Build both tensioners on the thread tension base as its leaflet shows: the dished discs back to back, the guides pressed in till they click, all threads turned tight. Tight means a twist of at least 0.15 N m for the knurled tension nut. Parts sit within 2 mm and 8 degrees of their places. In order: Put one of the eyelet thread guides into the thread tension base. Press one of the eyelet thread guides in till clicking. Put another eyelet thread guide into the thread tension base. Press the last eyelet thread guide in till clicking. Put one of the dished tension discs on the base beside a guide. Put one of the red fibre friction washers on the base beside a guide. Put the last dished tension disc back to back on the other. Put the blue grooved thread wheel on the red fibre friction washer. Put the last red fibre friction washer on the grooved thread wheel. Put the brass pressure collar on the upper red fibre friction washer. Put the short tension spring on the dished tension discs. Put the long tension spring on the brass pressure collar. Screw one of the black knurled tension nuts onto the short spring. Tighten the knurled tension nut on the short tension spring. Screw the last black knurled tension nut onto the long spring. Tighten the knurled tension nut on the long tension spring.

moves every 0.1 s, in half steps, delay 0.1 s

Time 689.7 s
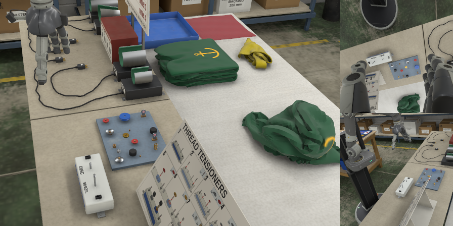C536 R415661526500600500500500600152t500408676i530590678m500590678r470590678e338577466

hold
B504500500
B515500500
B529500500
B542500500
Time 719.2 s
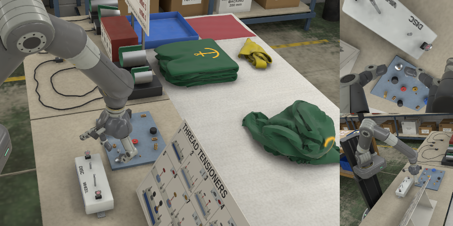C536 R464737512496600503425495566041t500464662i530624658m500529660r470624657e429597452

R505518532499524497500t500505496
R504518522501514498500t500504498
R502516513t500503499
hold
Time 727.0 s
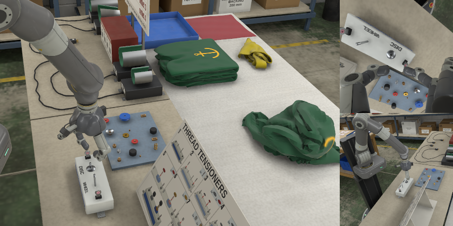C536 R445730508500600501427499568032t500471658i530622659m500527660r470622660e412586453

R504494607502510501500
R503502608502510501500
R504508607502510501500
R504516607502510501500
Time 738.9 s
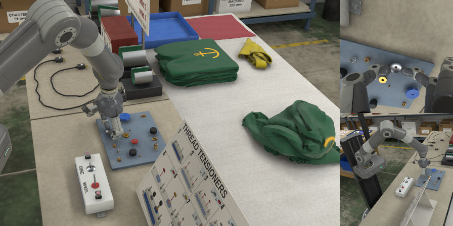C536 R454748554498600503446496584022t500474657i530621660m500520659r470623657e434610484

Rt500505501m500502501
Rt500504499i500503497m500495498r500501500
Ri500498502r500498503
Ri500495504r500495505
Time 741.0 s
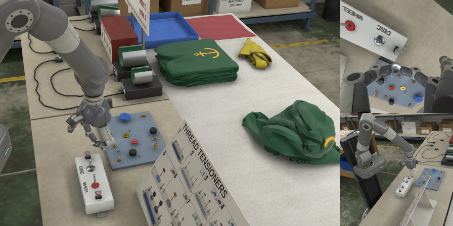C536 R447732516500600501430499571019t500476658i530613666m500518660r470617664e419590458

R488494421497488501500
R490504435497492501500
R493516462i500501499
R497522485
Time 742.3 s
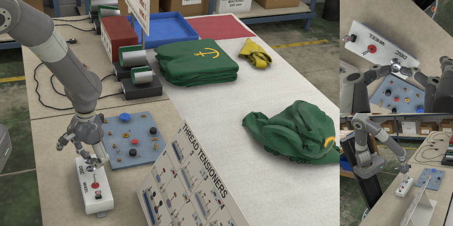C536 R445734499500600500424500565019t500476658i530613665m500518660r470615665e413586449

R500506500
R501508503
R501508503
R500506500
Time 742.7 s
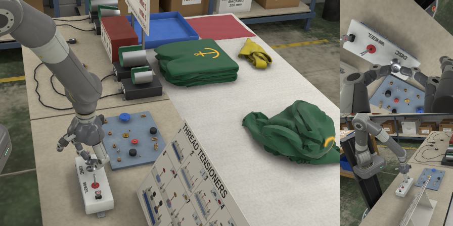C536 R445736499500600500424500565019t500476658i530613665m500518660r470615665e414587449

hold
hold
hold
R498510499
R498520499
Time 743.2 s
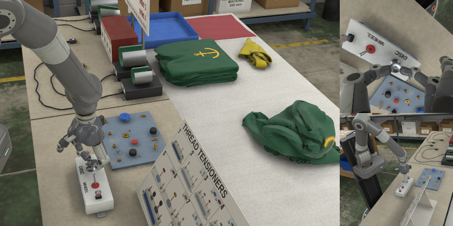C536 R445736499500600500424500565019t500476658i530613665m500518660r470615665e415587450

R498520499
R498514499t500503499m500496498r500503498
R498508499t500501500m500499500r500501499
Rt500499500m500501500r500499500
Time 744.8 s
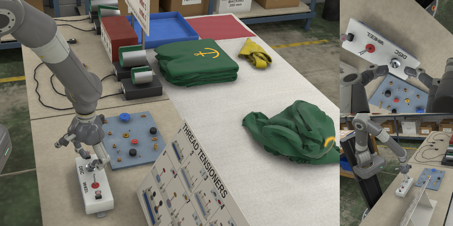C536 R445734501500600500424500565039t500468658i530624657m500530660r470624658e414586450

R522466585499512502500m500502500
R525482597501512503500
R527494601502510501500t500499500
R525502600502510501500
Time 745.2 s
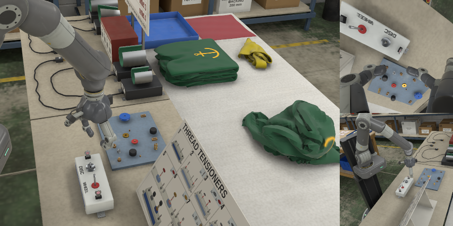C536 R450727518499600500430499571048t500464659i530624657m500535661r470624657e416588456

R525506600502512501500
R525512600503512499500
R525516600503510499500
R526518598503510499500
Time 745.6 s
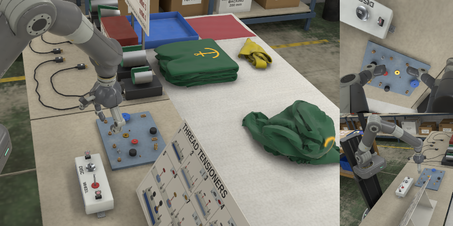C536 R455728540498600501437498577048t500463659i530624657m500535661r470624657e426597469

R525522597503512499500
R526526596503512499500
R526530591503510499500
R521532579503508499500
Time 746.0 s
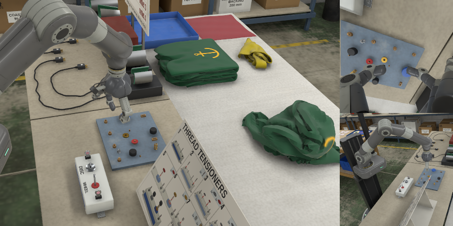C536 R461733562498600502444497583048t500463659i530624657m500535661r470624657e433609484

R516534563501508498500
R511530542
R506526522
R503514506503500499500
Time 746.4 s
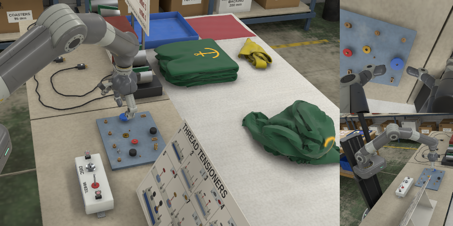C536 R464740577498600502449497586048t500463659i530624657m500535661r470624657e435621496

hold
hold
hold
R500510500
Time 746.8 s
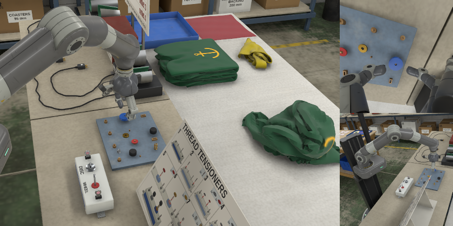C536 R465742578498600503449497586048t500463659i530624657m500535661r470624657e436622497

R501520498503500499500
R501528498
R501526498
R500522500e508514502
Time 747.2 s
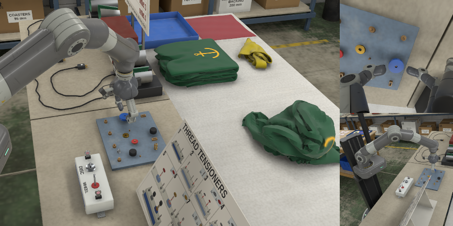C536 R465746578498600504449496586048t500463659i530624657m500535661r470624657e437624497

R500516500t500504499m500496499e507512499
R500508500t500511499m500489499e504506500
Rt500501500i500499501m500497499r500499501
Rt500504500i500500499m500498500r500501500
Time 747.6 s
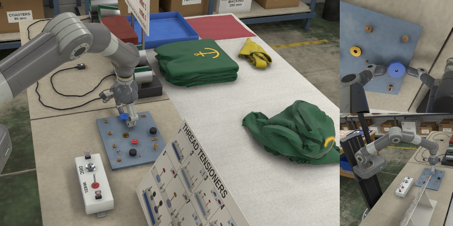C536 R465750578498600504449496586041t500467658i530624657m500531660r470624657e438626498

Rt500501499i500499500m500498499r500500501
Rt500504498i500496503m500494498r500495504
Rt500505498i500494505m500491497r500493506
Ri500492506r500490508
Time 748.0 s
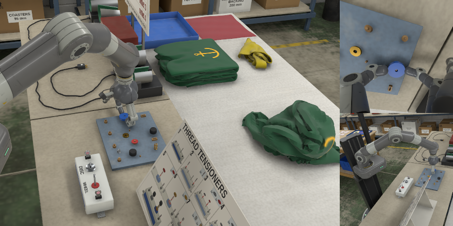C536 R465750578498600504449496586037t500469658i530623658m500529660r470623658e438626498

Ri500492506r500494505
R499496497t500505498i500492506r500495503
R500486496i500492505r500497502
R499472490i500492505r500497502
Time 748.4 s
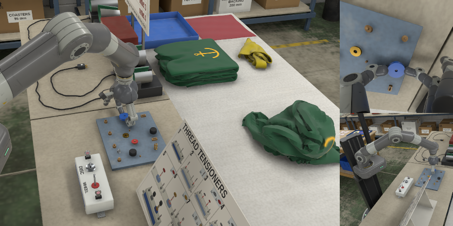C536 R465749578498600504449496586036t500469658i530613666m500528660r470610669e438626497

R495466468500494500500t500505499i500492505r500494503
R493466442500486500500i500493504r500496502
R491464420500480500500i500493504r500497502
R487466407500478500500i500493504r500495503
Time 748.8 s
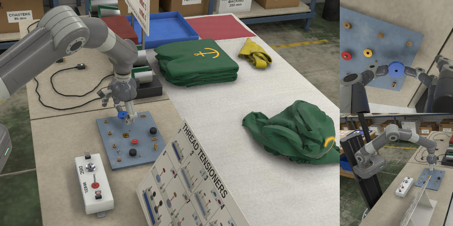C536 R464743571499600504444496583036t500469658i530604671m500528660r470604672e437618491

R486470399497478501500i500494503r500495502
R485472397497478501500i500495503r500498501
R487476398499478502500r500498501
R485478397499478502500r500496501
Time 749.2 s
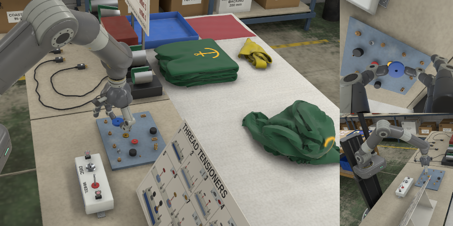C536 R461736549499600503431497572036t500469658i530596675m500528660r470600674e434605474

R485478397499478502500r500497501
R485480397499476502500r500497501
R487482398497478501500
R487484398497478501500
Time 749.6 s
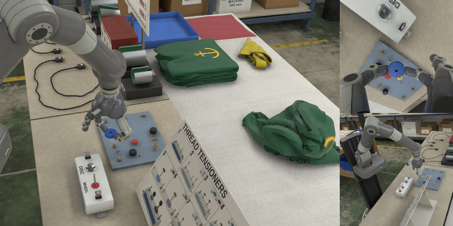C536 R458731526498600503419496558036t500469658i530595677m500528660r470597675e427596458

R485484397499478502500e460474431
R486486395499478502500
R487490393499478502500
R486494399499478502500
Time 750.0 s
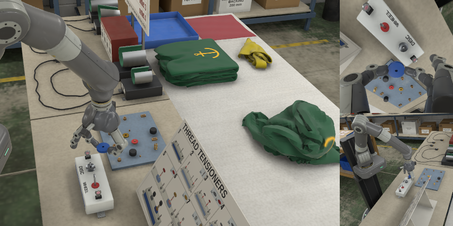C536 R455728503498600503410497544036t500469658i530595677m500528660r470596676e417589443

R488500412497480501500
R491506425498484499500
R494516451500492500500
R497522476499498502500
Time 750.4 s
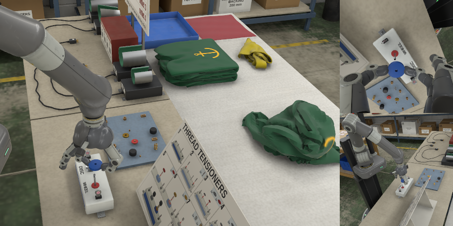C536 R452727483498600502404497529036t500469658i530595677m500528660r470596676e408585433

hold
R500504500
hold
hold
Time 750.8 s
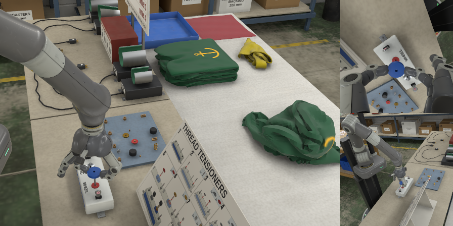C536 R452730480497600502404496528036t500469658i530595677m500528660r470596676e409586432

R502500501498500499500
hold
R502502501
R502506501
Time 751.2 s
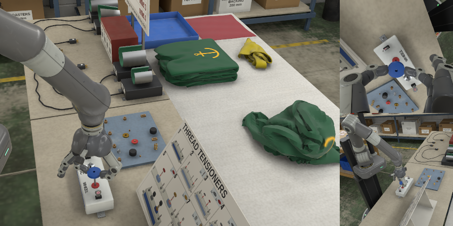C536 R452730480497600501404497528036t500469658i530595677m500528660r470596676e410586433

R500508500
R500506500
hold
hold
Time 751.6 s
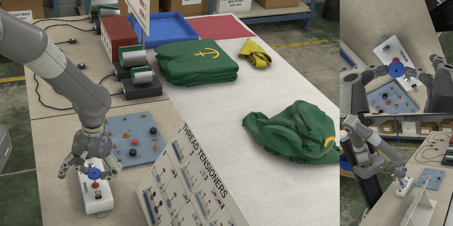C536 R452732480497600501404497528036t500469658i530595677m500528660r470596676e411587433

R500500500
hold
R500502500
R500514500
R500528500
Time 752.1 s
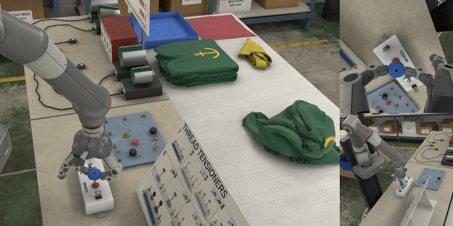C536 R452733480497600501404497528036t500469658i530595677m500528660r470596676e411587433

R500538500
R500540500
R500532500
R500520500t500503499m500494498r500499500
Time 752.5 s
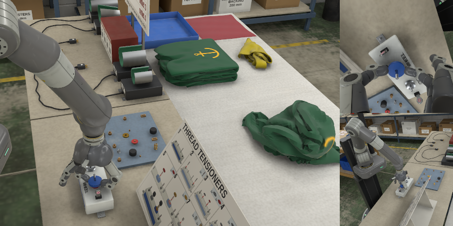C536 R452741480497600501404497528036t500469658i530595677m500528660r470596676e418591434

R500508500500498500500t500501500m500498500
Rt500499500m500501500r500501500
Rt500497500m500502500r500501500
R500502500t500496500m500503499
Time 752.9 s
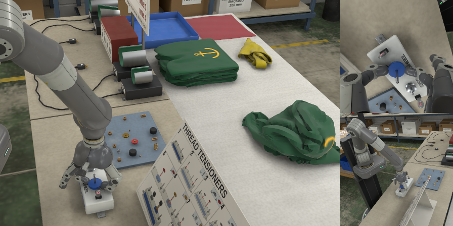C536 R452742480497600501404497527038t500469657i530595677m500530660r470596676e420592434

Rt500495501m500503499
Rt500495501
hold
R500498500t500496501
R502486501t500496501
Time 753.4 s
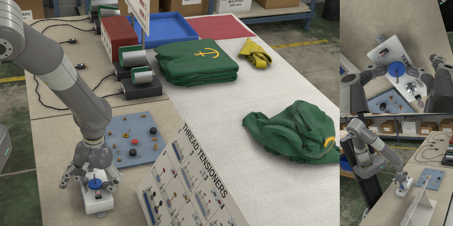C536 R452742480497600501404497527045t500465657i530595677m500533660r470596676e420592434

R503474506500502500500t500502501i500530480m500496501r500529481
R512468532500512500500t500504500
R522470560500522500500m500495500r500522484
R533480582500528500500t500503500m500495500
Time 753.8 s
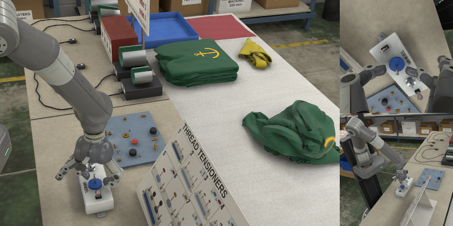C536 R453738483497600501405497532043t500465658i530616664m500531660r470618663e418590435

R539488596500534500500i500502498m500498499
R542492600500536500500t500504499i500497502m500496499r500499500
R541496602500536500500t500501500i500501500m500499500r500502498
R541500602500536500500t500502499i500499501m500497499r500502498
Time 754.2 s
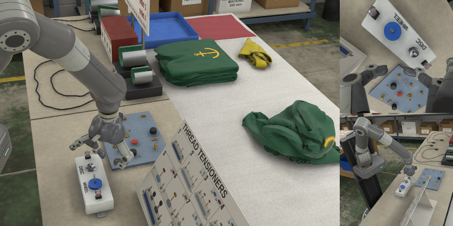C536 R461734503497600501416497554036t500468658i530623658m500527660r470621660e424594446

R541504602501536498500t500503500i500502499m500501501r500505495
R542508600501536498500t500501500i500500501m500498500r500504496
R539512596501534498500t500502500i500501499m500501501r500505496
R536518585501530498500
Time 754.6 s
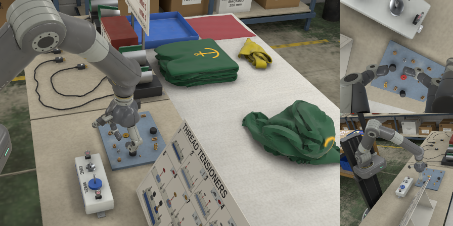C536 R471735526497600502435497576032t500470658i530624657m500526660r470620661e433602461

R530522571503526499500
R520524547503516499500r500504496
R511524522502508496500
R503516506
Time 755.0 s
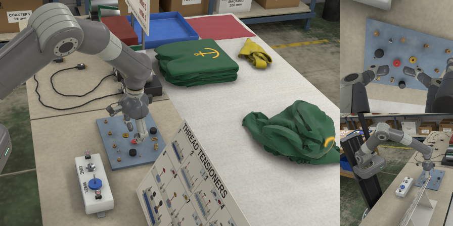C536 R477740542497600502451497587032t500471658i530625657m500526660r470623659e439611472

Rr500504496
hold
hold
R500508500
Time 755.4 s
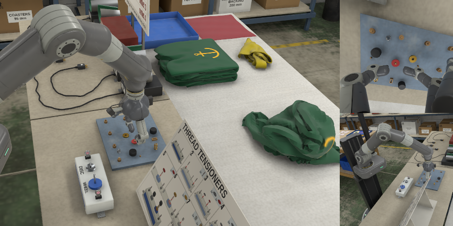C536 R477742543499600503452497588031t500471658i530625657m500526660r470622660e439612474

R500520500
R500526500
R500526500
R499522497
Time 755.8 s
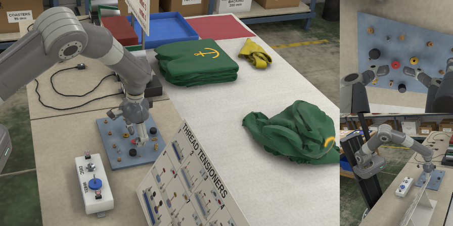C536 R477746543499600503452497588031t500471658i530625657m500526660r470622659e440613475

R499516497t500504500m500496500r500503497
R500508500t500511500m500489500
Rt500503499i500498502m500494498r500502498
Rt500501500i500500501m500498500r500503497
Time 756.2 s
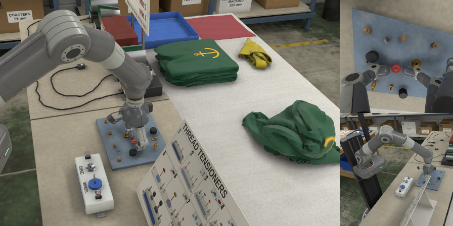C536 R477749542499600503452497588024t500475658i530625657m500522660r470621660e441615475

Rt500499499m500496498
Rt500501499i500497502m500494498r500502498
Rt500502499i500496503m500494498r500500499
Ri500502498m500499500r500504496
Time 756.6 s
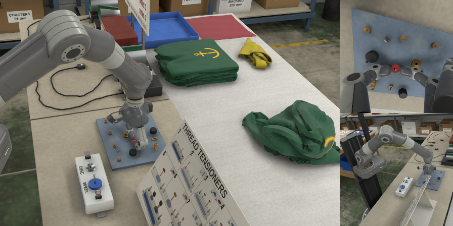C536 R477749543499600503452497588017t500476657i530623659m500517659r470620661e441615475

Rt500503499i500504497m500497499r500504497
Ri500504497r500504497
Ri500501499m500496499r500502498
R501498498t500503500
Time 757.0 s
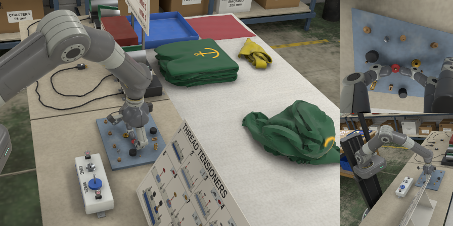C536 R477749543499600503452497588016t500477657i530621660m500517659r470621660e441615475

R499488497r500499500
R496476491499498502500i500501499m500495498
R488470471499490502500t500503499i500501499m500493497
R481470451500482500500t500504499i500501499r500503497e486466454
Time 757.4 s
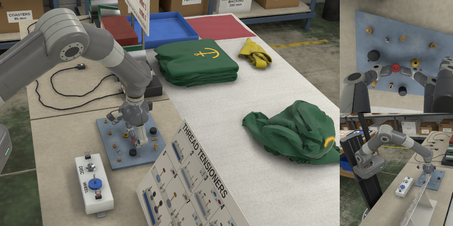C536 R477746542499600503451497587015t500478658i530618663m500517660r470615665e440614474

R472466435500476500500t500505498i500501499m500492496r500503497e479458443
R467464423498472499500i500500499m500491496r500503498e470452438
R465464417498470499500t500506497m500490495r500503498e464450437
R464464415498468499500i500501500r500502498e458452439
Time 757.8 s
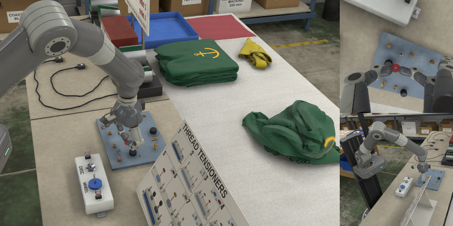C536 R471739528499600502437498577015t500478658i530615665m500516660r470613667e435604462

R465466413497468501500i500502499m500489494e453456440
R463470412497468501500t500507497i500501499r500498501e449460443
R462472414499468502500i500497502m500488494r500494504e445460445
R463472412499468502500t500508496i500496503m500487493r500492505e442462448
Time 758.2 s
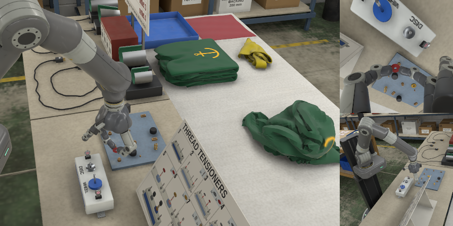C536 R463732509500600501419499559014t500478658i530614666m500516660r470614665e424594449

R463476412497468501500i500494504r500492505e437466452
R464480415498470499500r500492505e436470459
R470490425500474500500r500492505e447476467
R474500438499480502500t500507497i500496502m500488494r500493504e463486476
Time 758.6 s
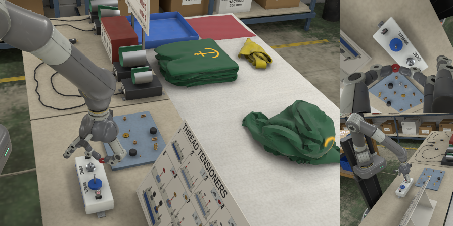C536 R455726489501600501407500538014t500478658i530608670m500516660r470605671e410585438

R484512462499488502500i500496502r500496502
R493520483i500495502
R498514495i500495503m500489494r500498501
Rt500506497i500495503r500498501
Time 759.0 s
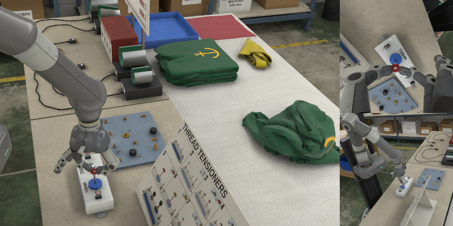C536 R451728480500600501404500528014t500478658i530603673m500516660r470599675e406584434

R500500500498500499500i500495502m500490494
Ri500498501
Ri500499500r500499500
Ri500497501m500490495
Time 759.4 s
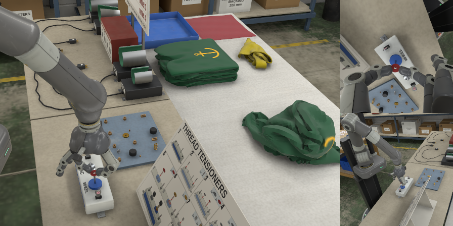C536 R451729480500600500404500528014t500479658i530597676m500516660r470597676e406584435

Ri500498501r500499500
Ri500498501r500498500
hold
R500502500
R500506500
R502508501
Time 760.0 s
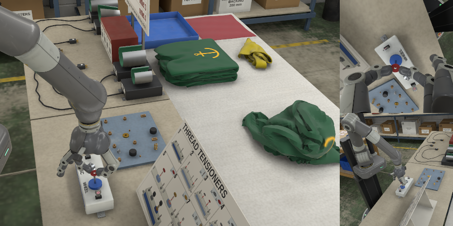C536 R451729480500600500404500528014t500479658i530595677m500516660r470594676e406584435

R500508500
R500506500
hold
hold
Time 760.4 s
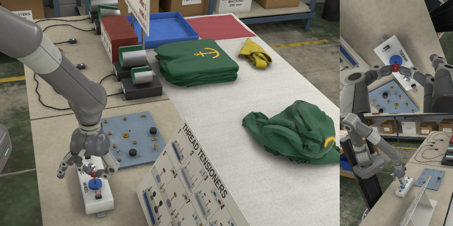C536 R451731480500600500404500528014t500479658i530595677m500516660r470594676e408585435

Rt500505498m500491494
hold
R500506500
R500516500
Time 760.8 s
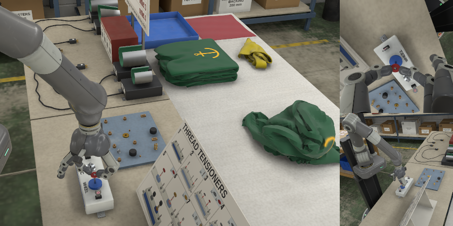C536 R451731480500600500404500528014t500479658i530595677m500516660r470594676e408585435

R500526500t500506497m500489494
R500530500
R500528500t500505498i500501499m500491496r500502500
R500520500t500503499i500507496m500494497r500508497
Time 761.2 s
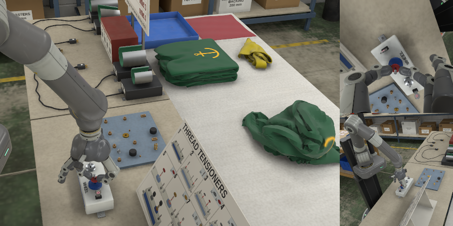C536 R451737480500600500404500528014t500478658i530595677m500516660r470594676e413588435

R500512500t500502499i500504498m500497498r500503499
Rt500500499i500498501m500499500r500497501
R500500500500498500500t500498500m500502500
Rt500497500m500503500
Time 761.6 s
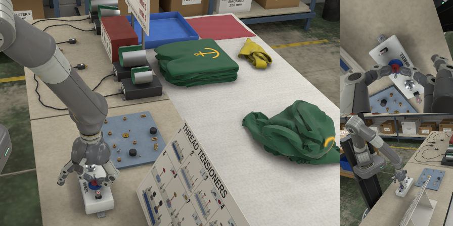C536 R451739480500600500404500528014t500478658i530597675m500516660r470596675e416589436

R500500500t500495500i500499501m500505500
Rt500495500i500511495m500507500r500511495
Rt500497500i500517491r500519489
Ri500517490r500520488
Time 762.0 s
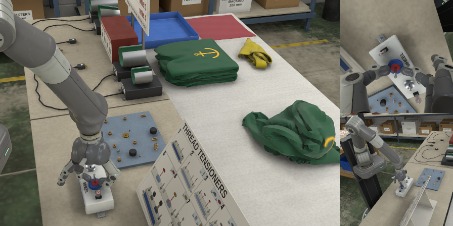C536 R451739480500600500404500527025t500474658i530601674m500522660r470601674e416589436

Ri500514490r500516489
R502494501i500511491r500511492
R503482504i500510492r500508494
R505476521500506500500t500499500i500507494m500501500r500505496
